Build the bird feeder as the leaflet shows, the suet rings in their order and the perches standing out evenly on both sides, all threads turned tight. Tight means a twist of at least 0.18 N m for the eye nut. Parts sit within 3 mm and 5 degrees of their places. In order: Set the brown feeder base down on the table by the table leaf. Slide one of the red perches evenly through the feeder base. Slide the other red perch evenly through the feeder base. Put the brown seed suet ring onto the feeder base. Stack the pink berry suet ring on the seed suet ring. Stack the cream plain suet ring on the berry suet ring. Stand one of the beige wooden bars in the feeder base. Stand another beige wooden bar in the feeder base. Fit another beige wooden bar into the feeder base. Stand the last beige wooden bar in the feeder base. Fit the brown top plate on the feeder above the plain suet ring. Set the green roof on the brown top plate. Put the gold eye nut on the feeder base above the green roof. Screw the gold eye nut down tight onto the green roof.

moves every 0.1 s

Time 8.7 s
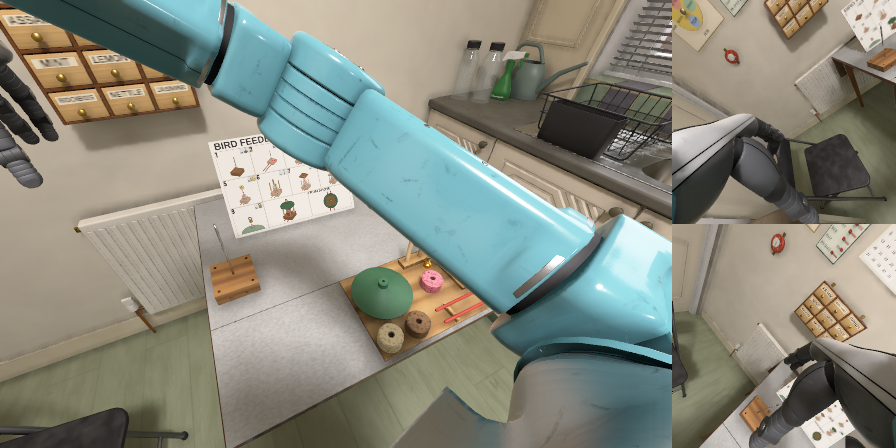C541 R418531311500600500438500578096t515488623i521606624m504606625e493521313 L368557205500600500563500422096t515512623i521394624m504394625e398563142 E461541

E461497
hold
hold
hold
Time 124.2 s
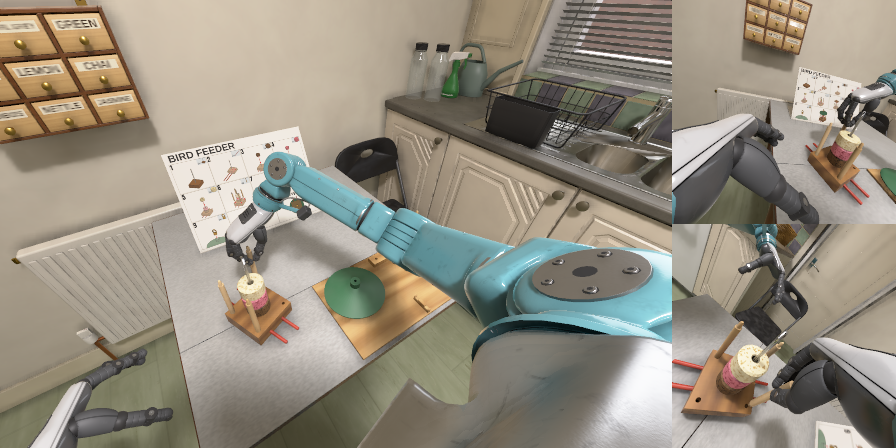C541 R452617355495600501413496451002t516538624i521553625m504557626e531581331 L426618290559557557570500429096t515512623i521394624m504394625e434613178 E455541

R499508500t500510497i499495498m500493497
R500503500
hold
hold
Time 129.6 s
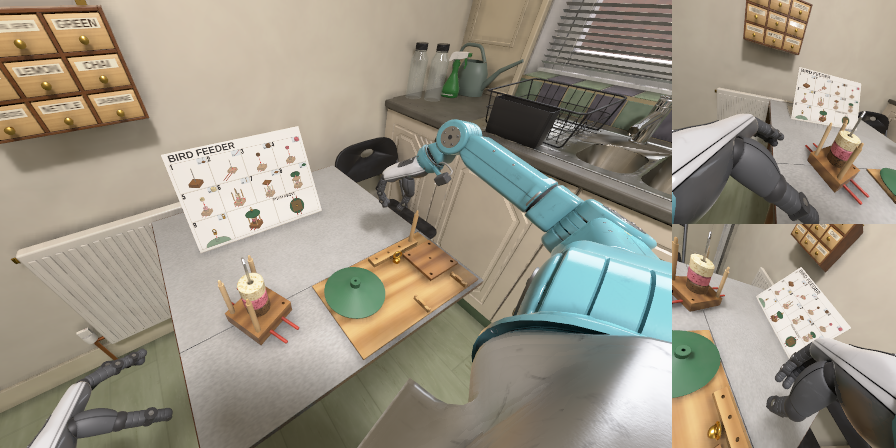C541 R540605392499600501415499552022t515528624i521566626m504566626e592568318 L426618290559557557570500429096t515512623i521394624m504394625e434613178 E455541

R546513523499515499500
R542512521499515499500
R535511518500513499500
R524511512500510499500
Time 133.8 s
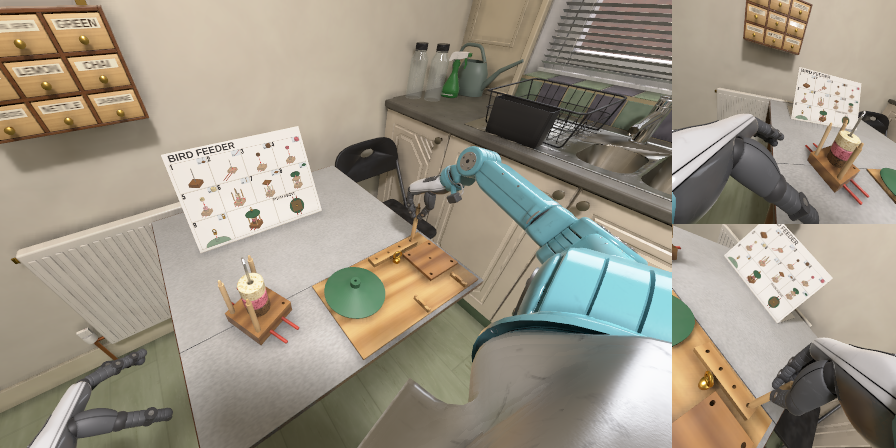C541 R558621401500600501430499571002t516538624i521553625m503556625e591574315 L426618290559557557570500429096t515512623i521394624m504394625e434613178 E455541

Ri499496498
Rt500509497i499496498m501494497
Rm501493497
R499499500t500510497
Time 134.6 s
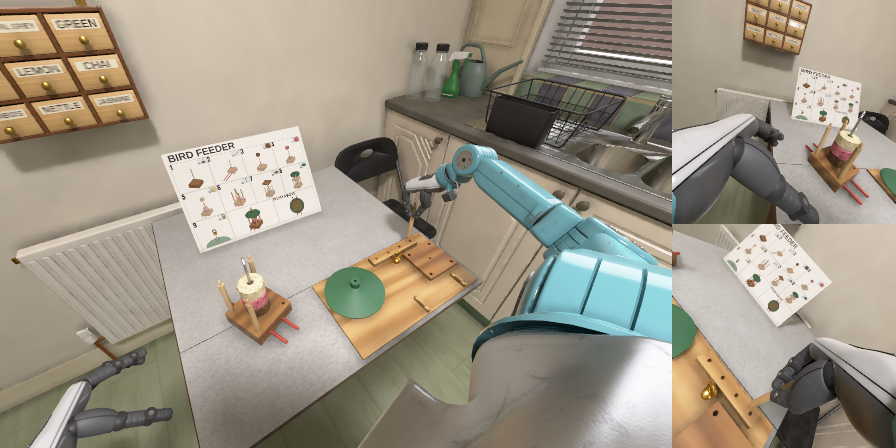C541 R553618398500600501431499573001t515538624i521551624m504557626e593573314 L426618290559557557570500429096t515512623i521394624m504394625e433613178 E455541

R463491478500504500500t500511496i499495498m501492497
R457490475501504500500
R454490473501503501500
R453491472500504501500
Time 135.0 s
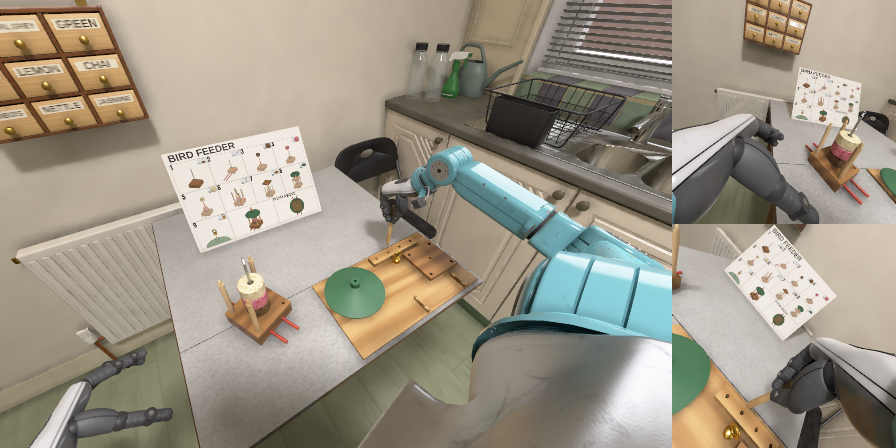C541 R535614387500600502436498576000t515539624i521551624m504557626e594575312 L426618290559557557570500429096t515512623i521394624m504394625e434613178 E455541

R453492472500504501500
R454493473501505501500
R454495472501506501500m501491496
R454498471501506500500
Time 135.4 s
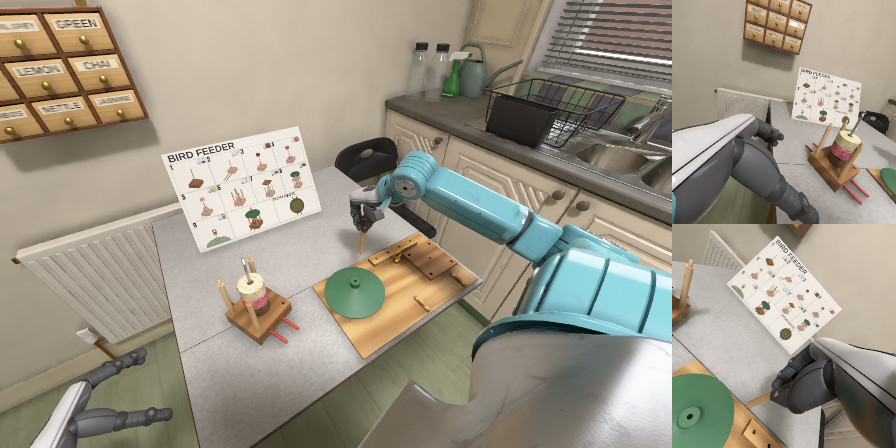C541 R515611375500600504442497581000t515539624i521551624m504557626e590576315 L426618290559557557570500429096t515512623i521394624m504394625e434613178 E455541

R455502470500505500500
R455504469500504501500
R455504469
R455502469500502501500
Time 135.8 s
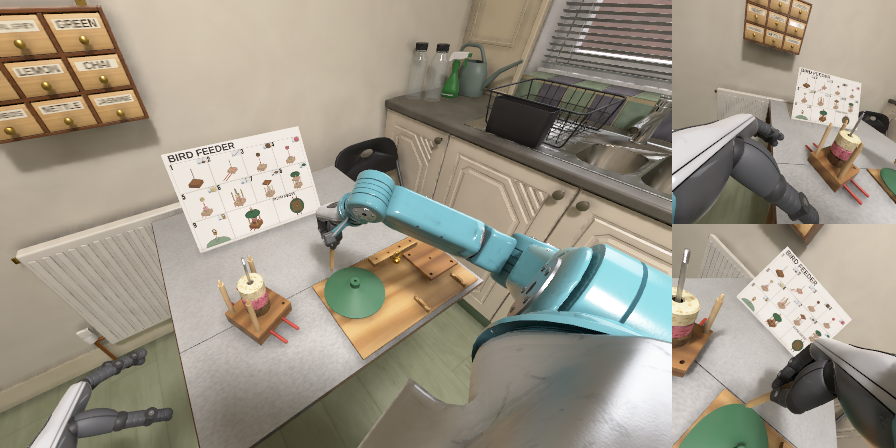C541 R498613364500600504446496584000t515539624i521551624m504557626e578584319 L426618290559557557570500429096t515512623i521394624m504394625e434613178 E455541

R455502469500502500500i500497499m500490495
R455502469500502500500
R456503470
R459503472501501500500
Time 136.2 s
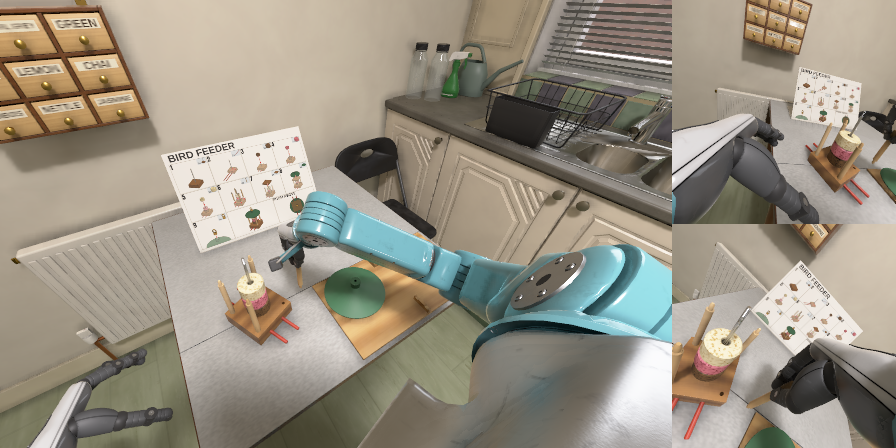C541 R476614350500600505449496586000t516539624i521551624m504557626e558594320 L426618290559557557570500429096t515512623i521394624m504394625e434613178 E455541

R467504477501502500500
R476505483
R487508491
R495510497
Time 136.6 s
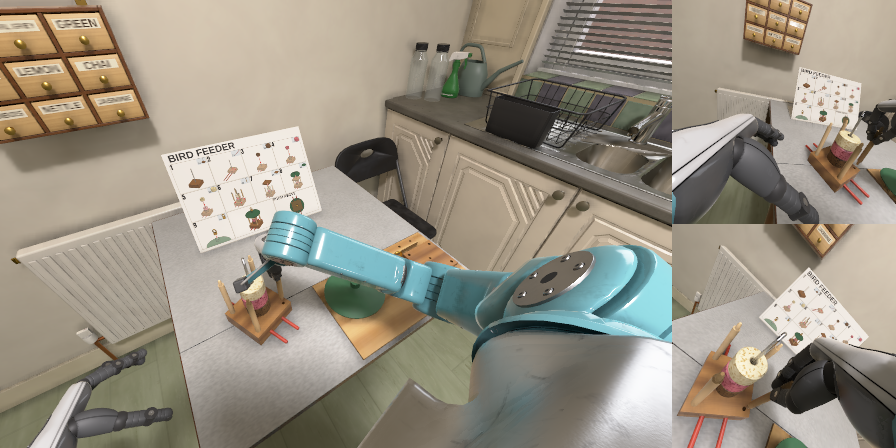C541 R467616344501600506450495587000t516539624i521551624m504556626e547598318 L426618290559557557570500429096t515512623i521394624m504394625e434613178 E455541

R499508499
hold
R500501500500501500500t498510497m501490495
hold
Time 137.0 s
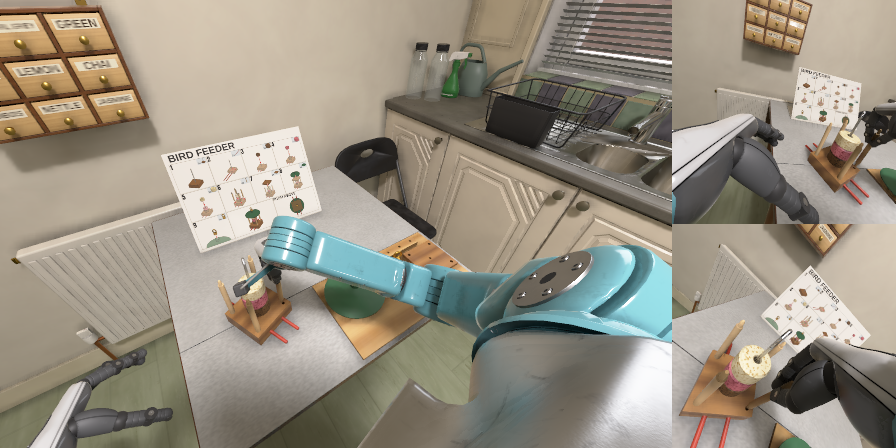C541 R467618344500600506451495587000t516539624i521551624m504556626e547599317 L426618290559557557570500429096t515512623i521394624m504394625e434613178 E455541

hold
hold
hold
R501502500501500500500
R501503499502500500500
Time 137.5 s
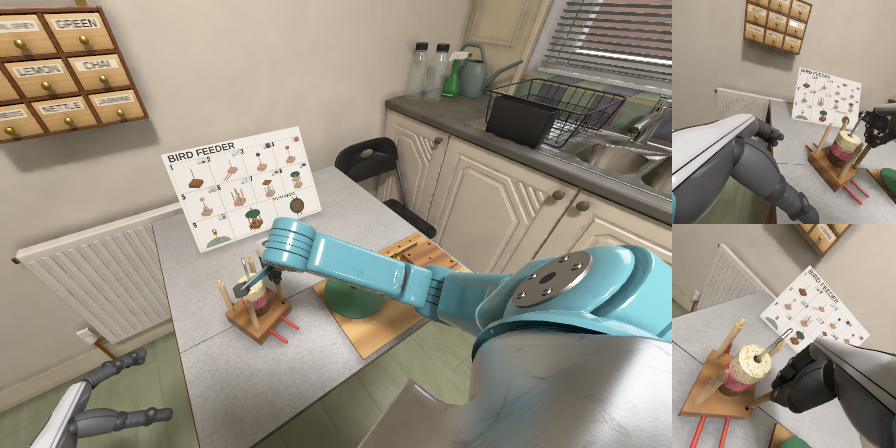C541 R467618344500600507451494587000t515539624i521551624m504556626e547599317 L426618290559557557570500429096t515512623i521394624m504394625e434613178 E455541

R501504499502500499500
R500504499502500499500
R500506500
R500507500
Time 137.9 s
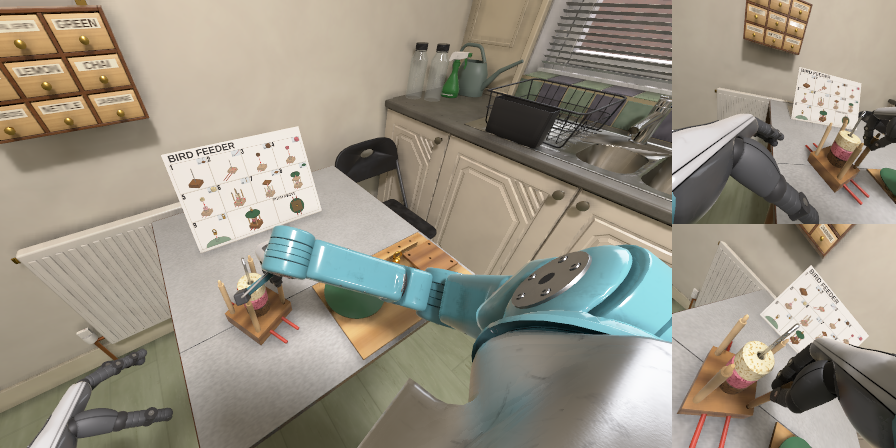C541 R467621343501600509451493587000t515539624i521551624m504556626e547599316 L426618290559557557570500429096t515512623i521394624m504394625e434613178 E455541

R500508500t498511496i499498500
R500508500
R500505500
R500502500
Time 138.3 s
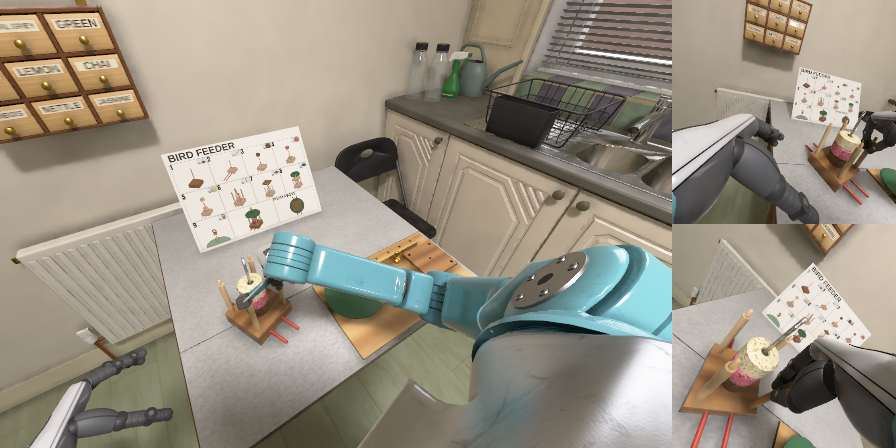C541 R467623343501600509451493587000t515539624i521551625m504556626e548600315 L426618290559557557570500429096t515512623i521394624m504394625e434613178 E455541

hold
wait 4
Rt499505498i500499499m501495497
Rt500501500i500499500m500499500
Rt500499500i500501500m500501500
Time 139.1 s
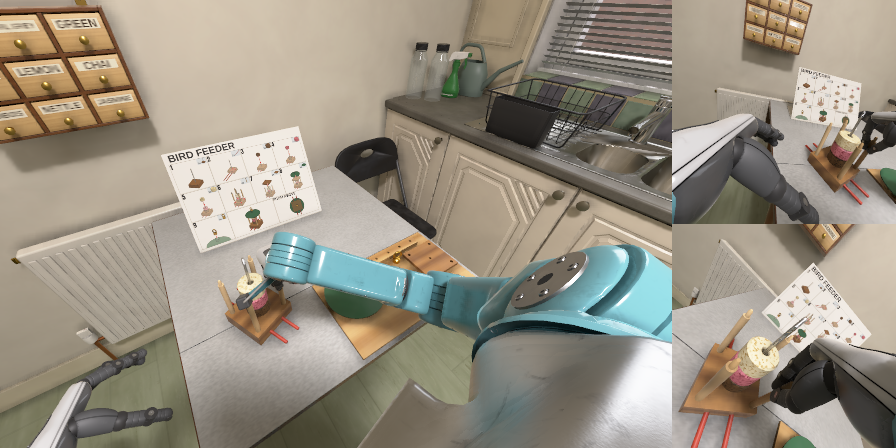C541 R467623343501600509451493587001t515538624i521551625m504557626e548600315 L426618290559557557570500429096t515512623i521394624m504394625e434613178 E455541

Rt500499500i500502500m500501500
Rt500498500i500503500m500502500
Rt500498499i500504500m500502499
Rt500492500i500512500m500507499
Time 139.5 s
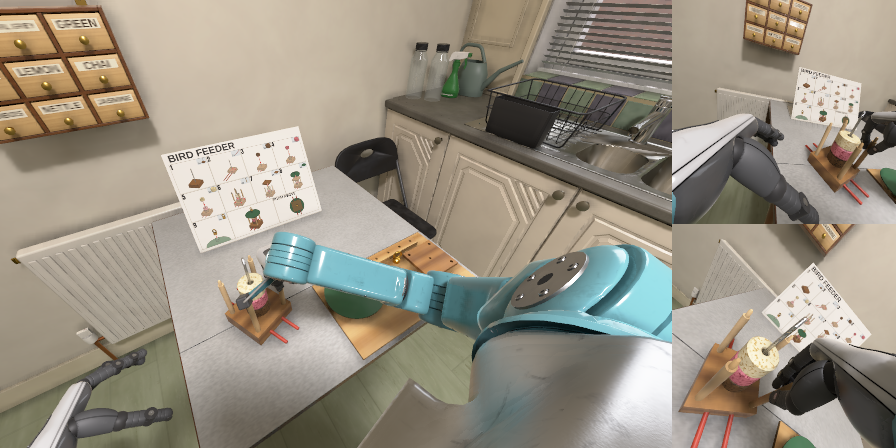C541 R467623343501600509451493587006t515536624i521553625m504559626e548600315 L426618290559557557570500429096t515512623i521394624m504394625e434613178 E455541

Rt500493500m500505499
Rt500496501
Rt500499500
R500495499
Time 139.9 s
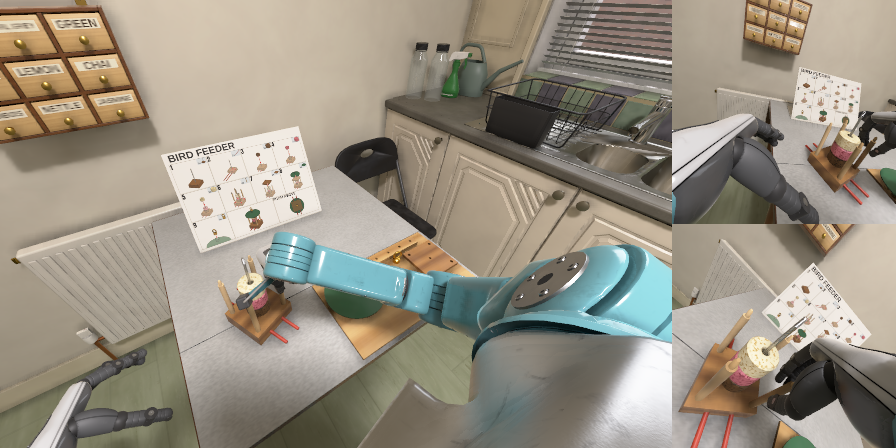C541 R467623343501600509451493587020t515529625i521564625m504564625e548600315 L426618290559557557570500429096t515512623i521394624m504394625e434613178 E455541

R500485498
R500476498t500495500i500505500m501505500
R500473498t500489500i500511500m501511500
R504475501500502500500t500484500i500515500m500515500
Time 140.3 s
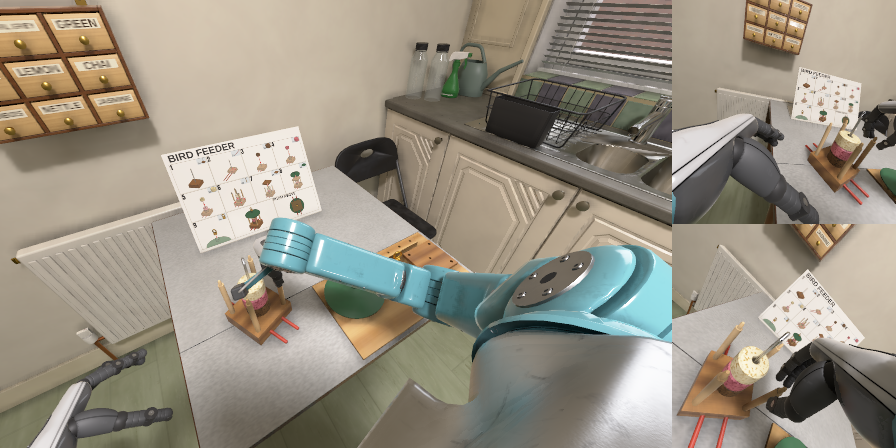C541 R467615343501600509451493587030t515525624i521569625m504569625e546599317 L426618290559557557570500429096t515512623i521394624m504394625e434613178 E455541

R511480508500504500500t500482500i500517500m500517500
R522486516500506500500t500482500i500517500m500517500
R533490523500508500500t500482500i500517500m500518500
R540493527499509500500t500485500i500516500m500518500
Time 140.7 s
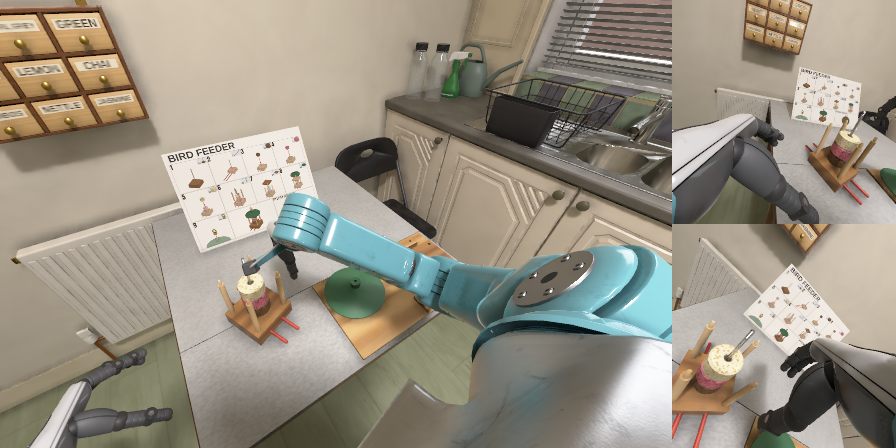C541 R476608349502600509459493591074t515503625i521591625m504591625e550596319 L426618290559557557570500429096t515512623i521394624m504394625e434613178 E455541

R543495529499509500500t500483497i500517498m500518499e537488504
R544498529500510500500t501485495i500517494m500517495
R545499529500511500500t500486494i500512494m500512495
R545501526500513501500i500508495
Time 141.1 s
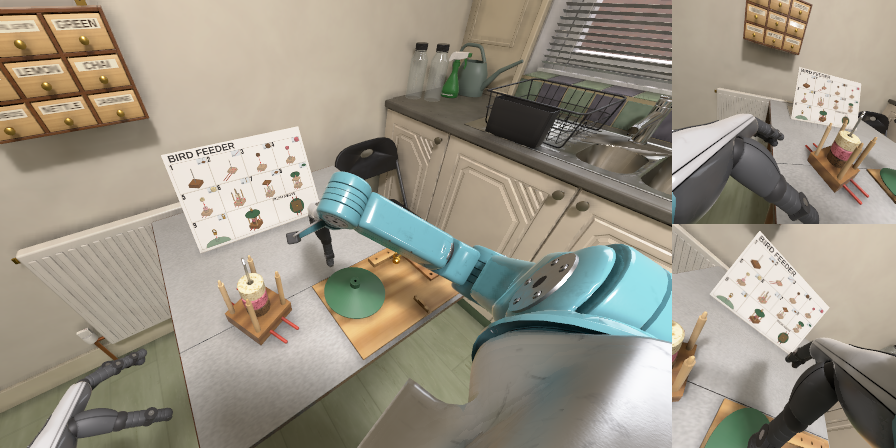C541 R495606361502600507472494596096t516483620i521610622m504613622e566591319 L426618290559557557570500429096t515512623i521394624m504394625e433613178 E455541

R543503523500516501500i500507496
R541505518500518500500
R537506514500518500500
R533507511499518500500
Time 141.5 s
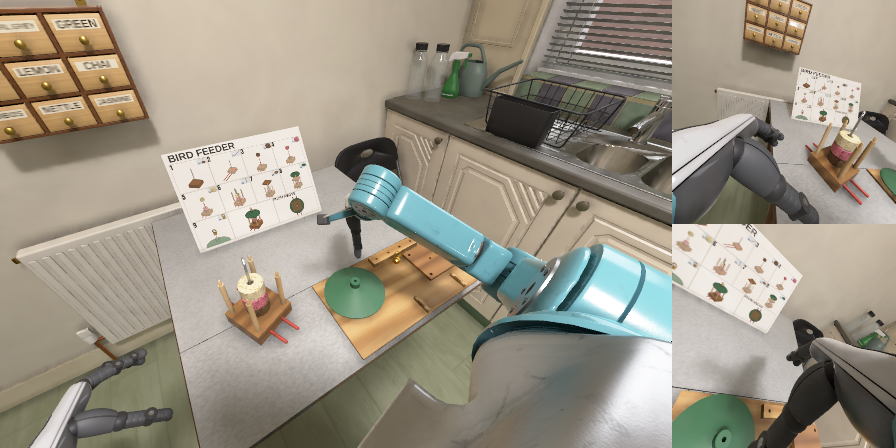C541 R513608369502600506497494600096t515479618i521613621m504615620e576590315 L426618290559557557570500429096t515512623i521394624m504394625e434613178 E455541

R530508508499518500500
R529510507500518500500
R529511506500518500500
R530511507500518501500e507502492
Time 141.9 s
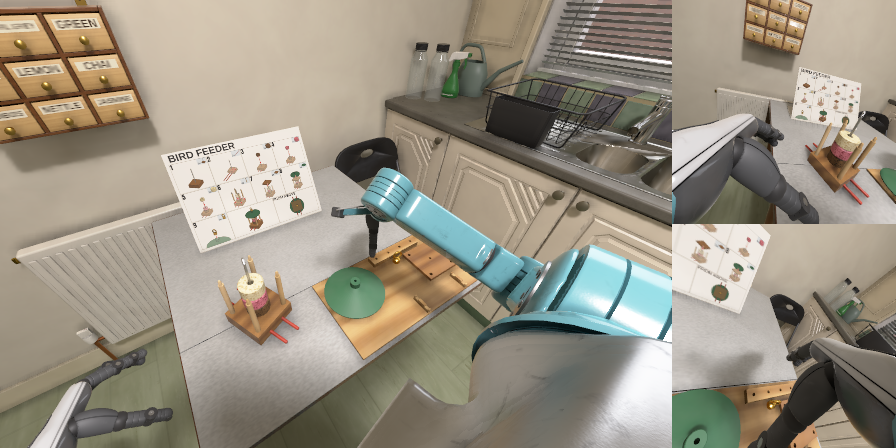C541 R526612372503600505524495597096t515479618i521613621m504615620e579591312 L426618290559557557570500429096t515512623i521394624m504394625e434613178 E455541

R531512507499518501500e507502492
R533514508499518500500e506503491
R535516509500518500500e505503490
R537517510500518500500e505503491
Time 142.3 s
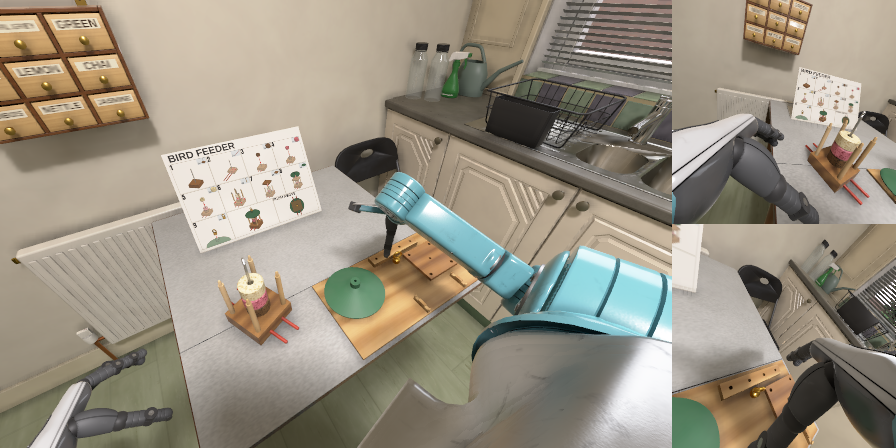C541 R540618375502600503549496587096t515479618i521613621m504615620e581592307 L426618290559557557570500429096t515512623i521394624m504394625e434613178 E455541

R538518511500518500500e504503492
R539520512499519500500
R539522512499519501500
R538524512500517501500
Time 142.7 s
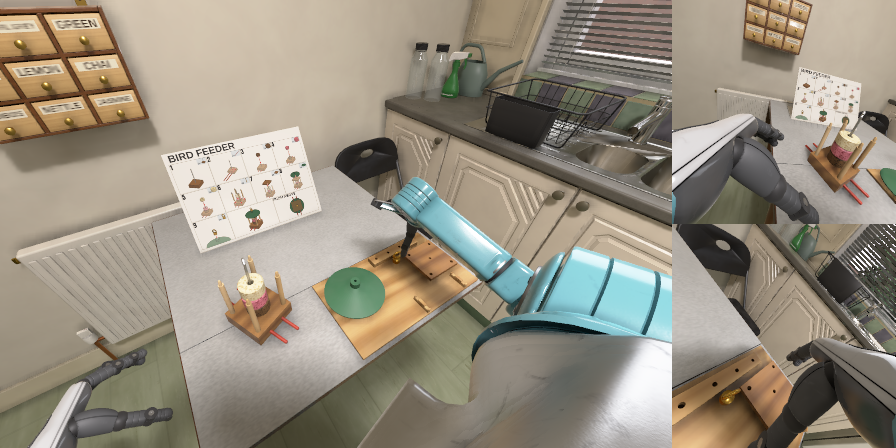C541 R557627380501600501571498570096t515479618i521613621m504615620e582594304 L426618290559557557570500429096t515512623i521394624m504394625e434613178 E455541

R535527511500516500500
R526527508500514500500
R514524505500509500500
R505517502501504500500
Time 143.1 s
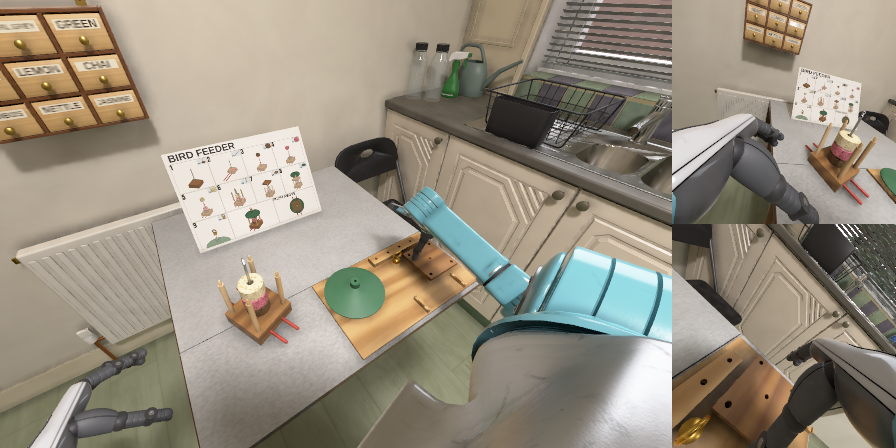C541 R568638383501600500584500555096t515479618i521613621m504615620e580596304 L426618290559557557570500429096t515512623i521394624m504394625e434613178 E455541

R501509500
hold
R500500500500500499500
hold
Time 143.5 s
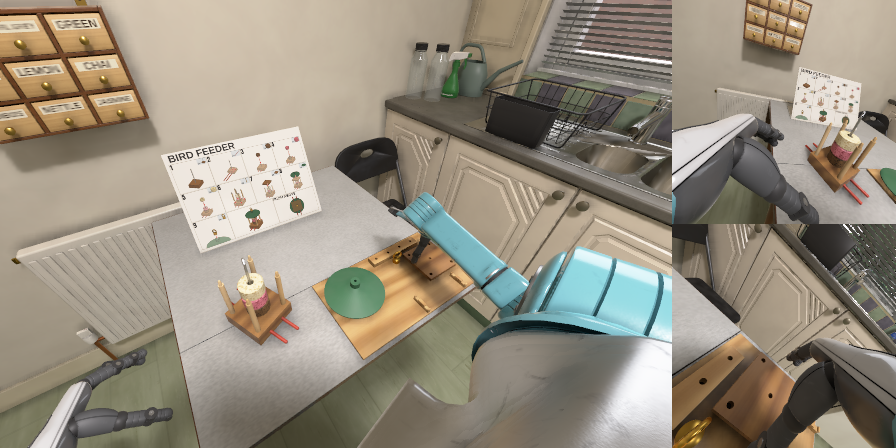C541 R568640383501600501584499554096t515479618i521613621m504615620e579597303 L426618290559557557570500429096t515512623i521394624m504394625e434613178 E455541

R500500501500500500500
hold
hold
hold
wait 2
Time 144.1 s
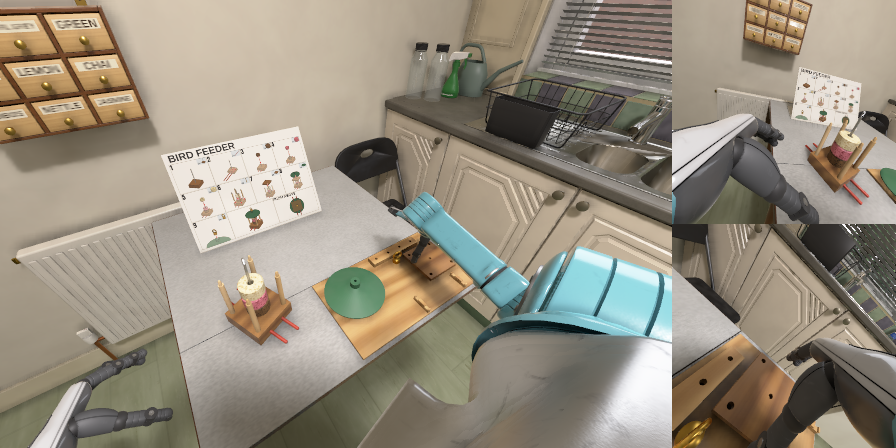C541 R568640384501600501584499554096t515479618i521613621m504615620e579597303 L426618290559557557570500429096t515512623i521394624m504394625e434613178 E455541

R499506499
R499513499
R500516500e499501499
R500515500
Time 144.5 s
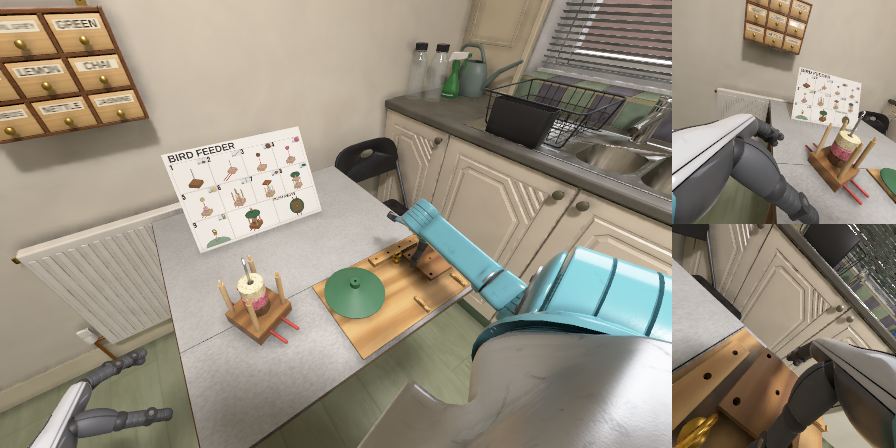C541 R568645383501600501584499554096t515479618i521613621m504615620e579598303 L426618290559557557570500429096t515512623i521394624m504394625e434613178 E455541

R500514499
R500512500
R500507500
R499503500i501504497
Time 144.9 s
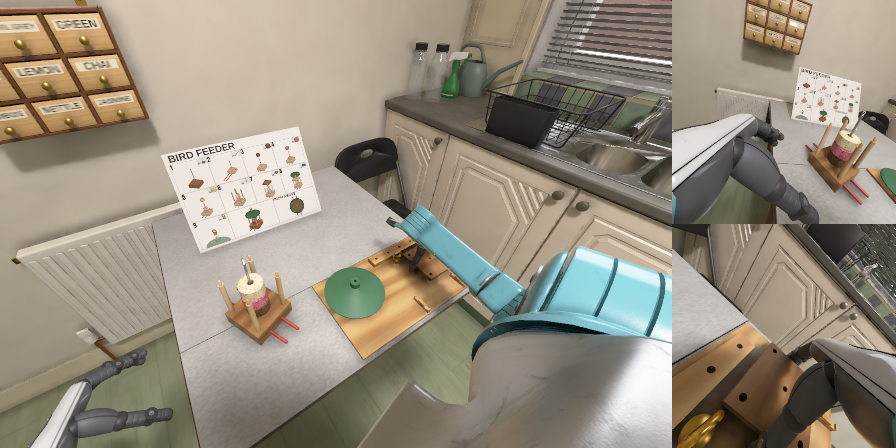C541 R568649383501600501584498554096t515479618i521614621m504615620e578598302 L426618290559557557570500429096t515512623i521394624m504394625e434613178 E455541

Ri501505496
R500501500i501505496
Rt500504502i500494502m500497502
Ri500491504m500495503
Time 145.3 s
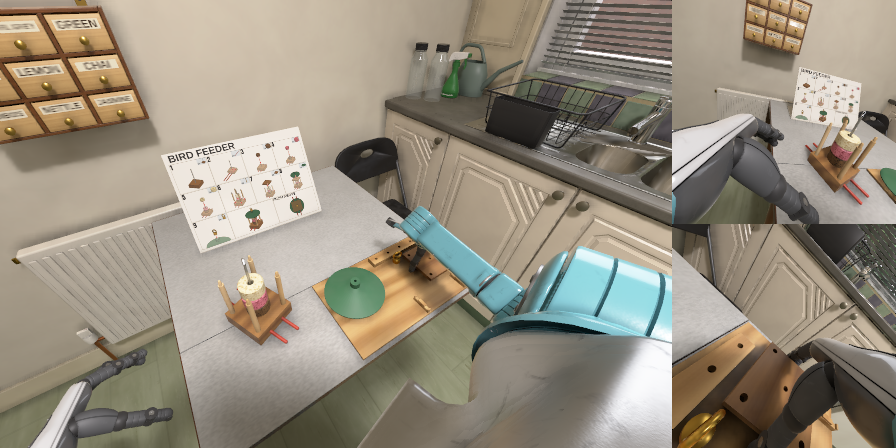C541 R568649383501600501584498554096t515480619i521612622m504614621e578599302 L426618290559557557570500429096t515512623i521394624m504394625e434613178 E455541

Rt500506504i500492504m500495503
Rt501500500m500494503
Rt500503500i500496501m500499500
Rt500508502i500493503m500497500
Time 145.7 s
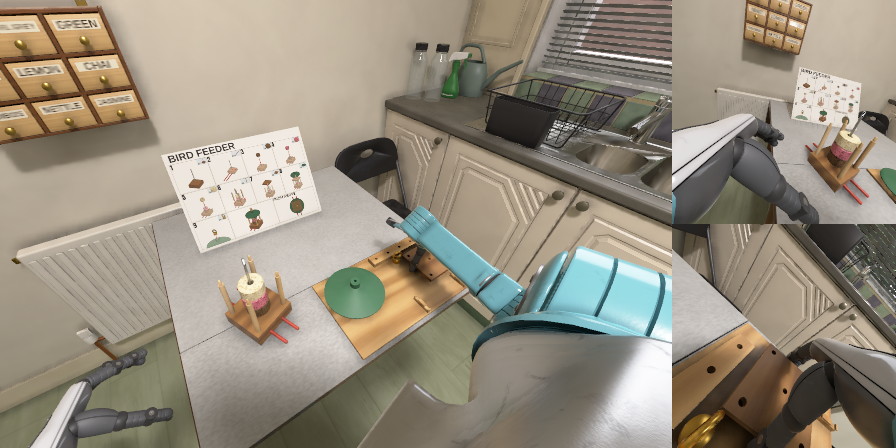C541 R568649384502600501584498554096t515481619i521608623m504612623e578598302 L426618290559557557570500429096t515512623i521394624m504394625e434613178 E455541

Rt500508502m500496500
hold
Rt500507502i500492503
R500500500i500489504m500497501
R500499500t500507502i499487504
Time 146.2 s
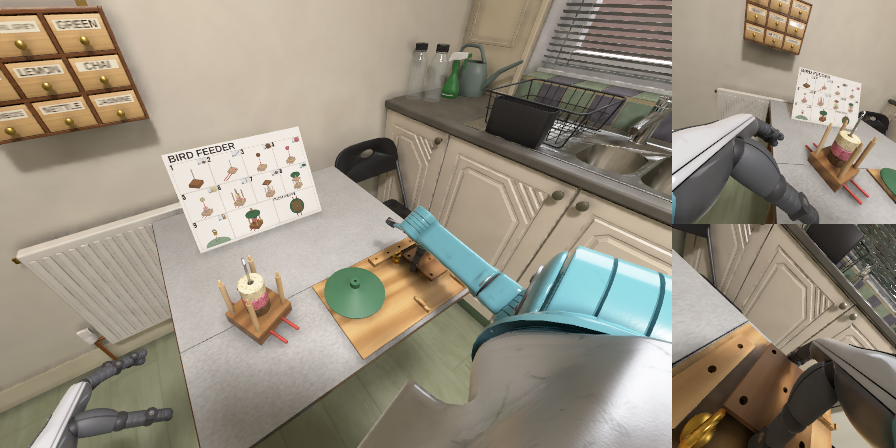C541 R568649383501600501584498554096t515485621i521610623m504608623e578598302 L426618290559557557570500429096t515512623i521394624m504394625e434613178 E455541

R501496500
R500493500t499508502m500498500
R500490500
R500490500
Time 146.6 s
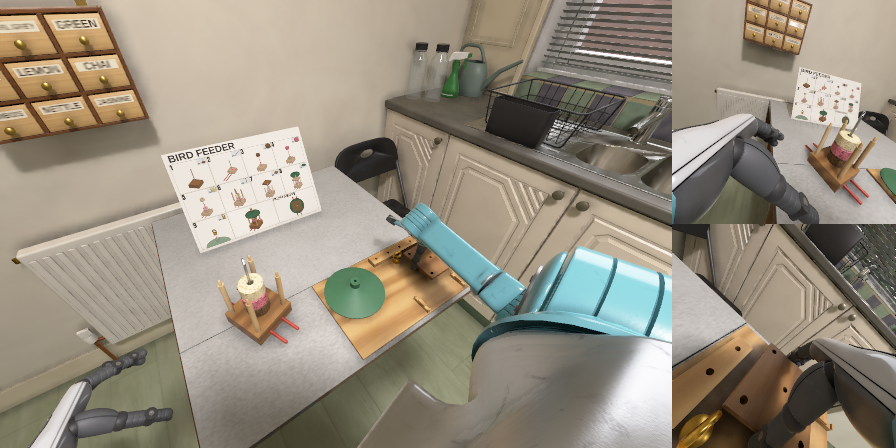C541 R568647383501600501584499554096t515485621i521609623m504608623e578598302 L426618290559557557570500429096t515512623i521394624m504394625e434613178 E455541

R500493500
R500496501
hold
hold
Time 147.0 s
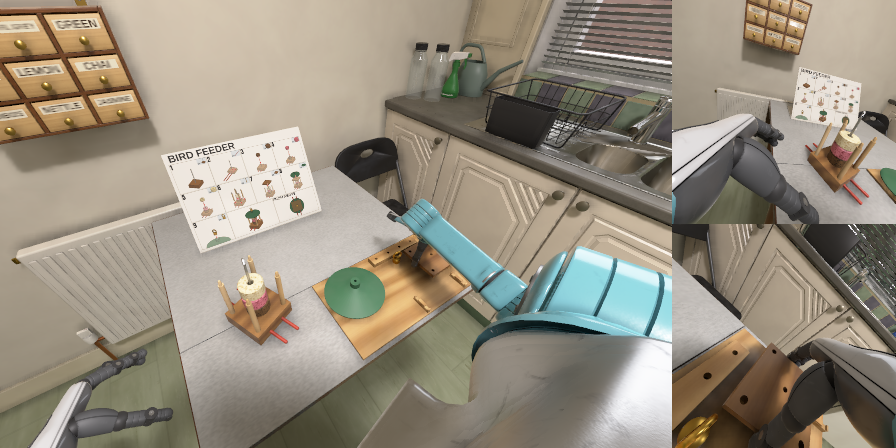C541 R568645383501600501584499554096t515486621i521609623m504608623e579598303 L426618290559557557570500429096t515512623i521394624m504394625e434613178 E455541

hold
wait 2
R499489500500498500500
R497476500500494500500
R492466501500489500500
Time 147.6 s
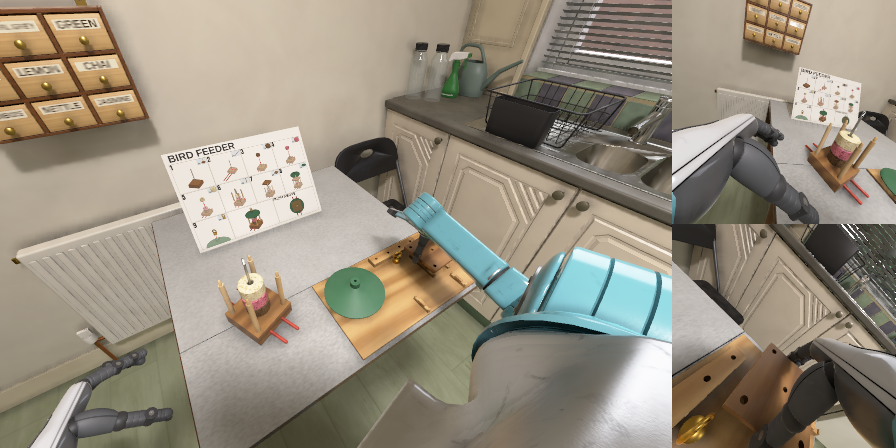C541 R567638383501600501581499559096t515486621i521609623m504608623e580596303 L426618290559557557570500429096t515512623i521394624m504394625e434613178 E455541

R485462501500485500500e513487506
R478462501500482500500
R473464501500481500500
R470467500499481500500
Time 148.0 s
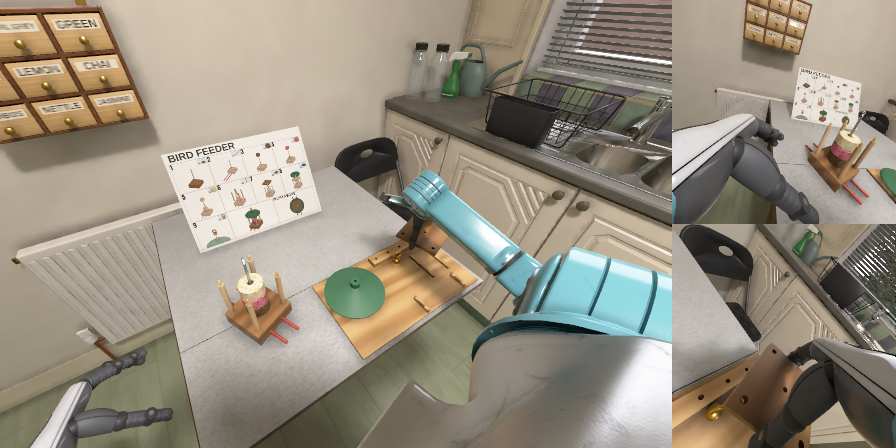C541 R559624384501600502565498576096t515486621i521609623m504608623e585591306 L426618290559557557570500429096t515512623i521394624m504394625e434613178 E455541

R467470500499481500500
R464472498500482500500t499506501i500486504m500497501
R461473497500482500500
R460474496500481500500
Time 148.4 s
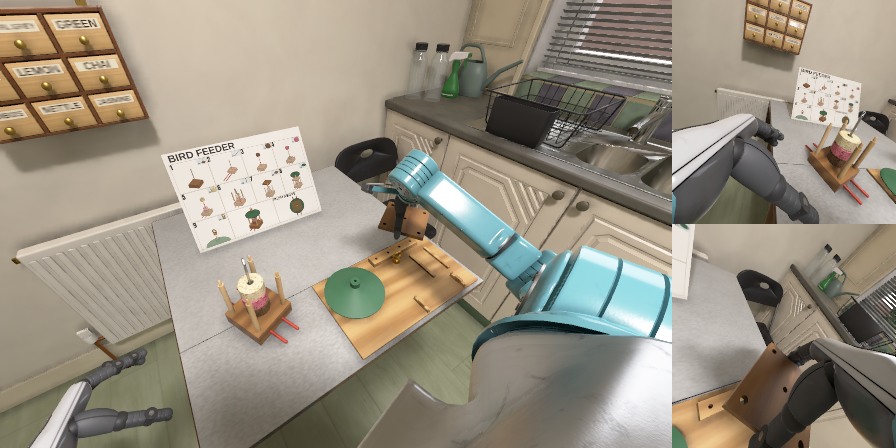C541 R542610383502600502539498592096t515486621i522608623m504607624e583587312 L426618290559557557570500429096t515512623i521394624m504394625e434613178 E455541

R458476495500481501500e492489517
R456478492500481501500
R456480490500481500500
R455482489500482500500
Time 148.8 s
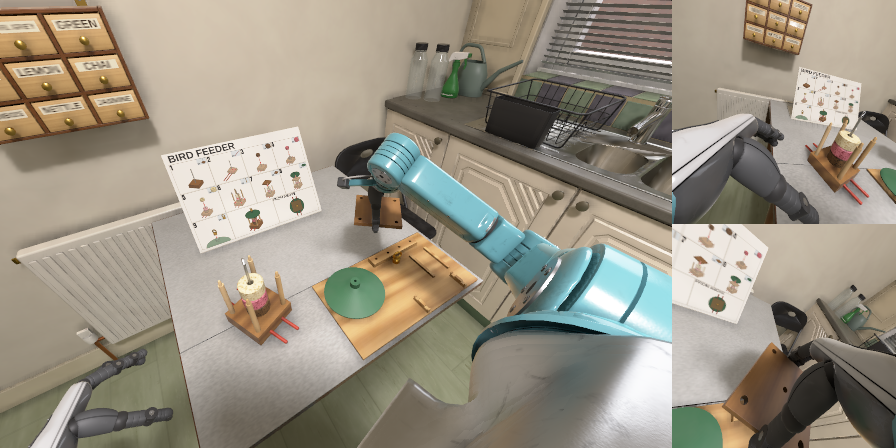C541 R523601380501600502511498599096t515486621i522608623m504607624e578584319 L426618290559557557570500429096t515512623i521394624m504394625e434613178 E455541

R454483487500482501500
R454486484499481501500
R454487482500481500500
R453489480500481500500
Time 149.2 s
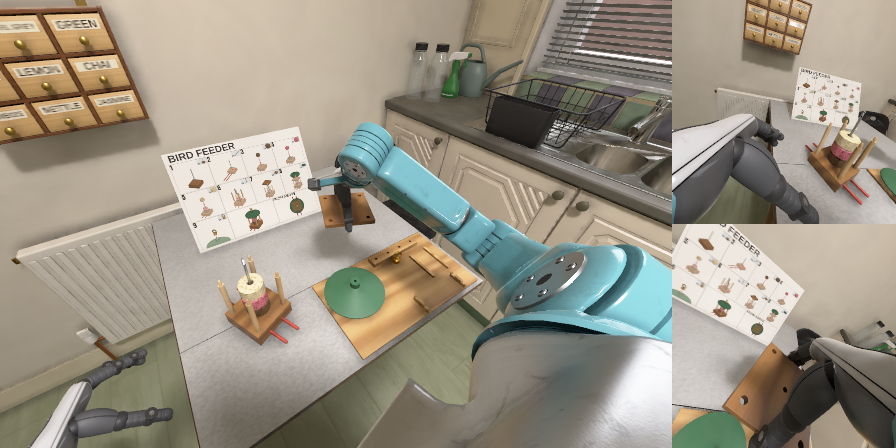C541 R503595373501600503483498599096t515486621i522608623m504607624e568583325 L426618290559557557570500429096t515512623i521394624m504394625e434613178 E455541

R453491478500481501500
R454494475500481501500
R454495473500481500500
R455496472500481500500
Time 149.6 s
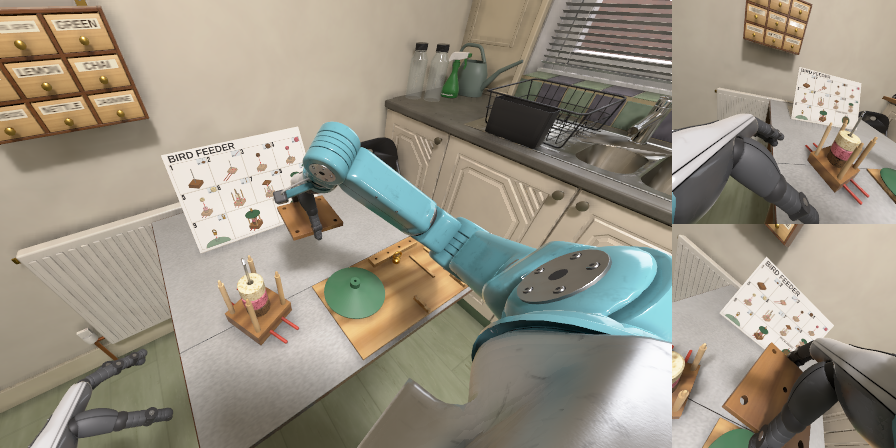C541 R483593362501600503457498590096t515486621i522608623m504607624e555584329 L426618290559557557570500429096t515512623i521394624m504394625e434613178 E455541

R455498471500481501500
R456500470500482501500
R457501470499482500500
R459503471499481500500
